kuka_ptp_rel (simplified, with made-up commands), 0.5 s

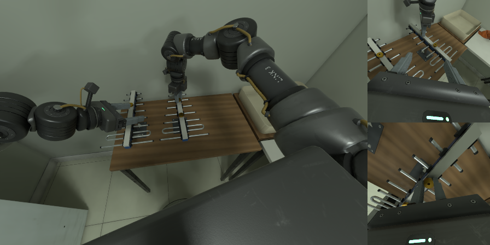R joints 98 12 -116 60 -72 19 -81, 646 -191 179, 0 0 -100, 65 -76 0, 24. L joints 67 36 -56 130 -60 -22 -78, 488 35 321, 37 -76 -53, -90 -44 0, 80. Torso joints 796. Base. Head -21 53. Camera 120 -26 684, 57 -21 -80, -35 -94 0

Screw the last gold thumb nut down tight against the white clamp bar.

R: PTP_REL {A1 -0.05, A2 0.25, A3 0.24, A4 0.38, A5 0.10, A6 -0.29, A7 59.56}
R: GRIP(19.5)
